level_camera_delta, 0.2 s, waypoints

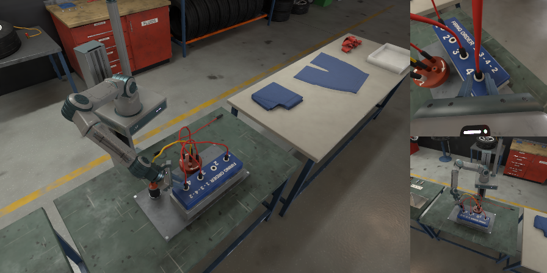R -77 940 615, 70 70 12, 19 -2 -98, 28. Base. Camera 1117, 3 71 70, 100 -4 0

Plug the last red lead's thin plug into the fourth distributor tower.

R466475483496500502500
